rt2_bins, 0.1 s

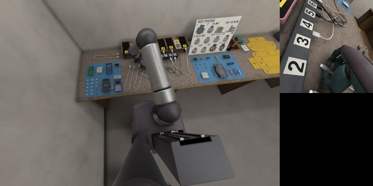R 576 16 -5, 0 0 -100, -34 -94 0, 1, tips 18 34 106, 18 58 107, 7 43 65, -10 41 58, -22 40 52. Base. Camera -2 147 792, 36 -5 -93, -13 -99 0

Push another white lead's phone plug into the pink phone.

0 128 127 138 128 128 131 255 128 128 128 128 128 128 128 128 128 128 128 127 128 128 128 128 128 128
